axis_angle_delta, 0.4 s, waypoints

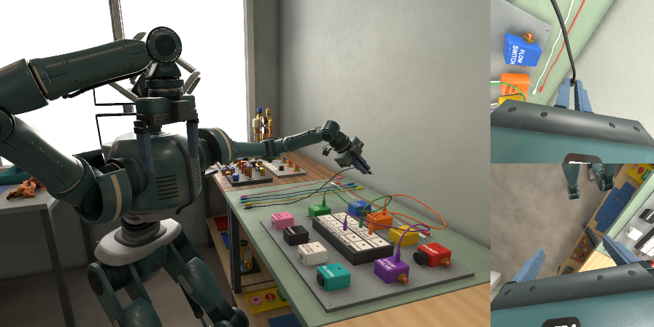R 300 -189 367, 0 0 -100, 0 100 0, 110. L 506 566 172, 54 43 -72, 23 75 62, 10. Base. Camera 750 -601 519, -54 80 -27, 83 55 -3

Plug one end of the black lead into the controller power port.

left position: 2.5 -11.5 0.9; rotation: 0.50 0.35 -0.79 44.0; gripper: 0.0
base: 0.0 0.0 0.0
